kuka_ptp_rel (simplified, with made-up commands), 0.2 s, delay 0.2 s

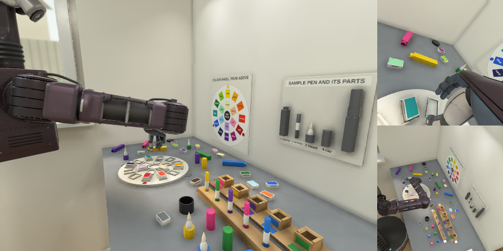R joints 77 32 -90 108 45 -66 71, 515 2 71, -2 10 -99, 96 27 0, 36, tips 12 14 104, 20 63 105, 5 63 105, -8 34 56, -18 33 50. Torso joints 620. Base. Camera -32 -690 349, 74 65 -19, 66 -75 -1

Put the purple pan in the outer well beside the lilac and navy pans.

PTP_REL {A1 0.42, A2 -4.94, A3 1.08, A4 -13.04, A5 1.36, A6 1.25, A7 0.37}
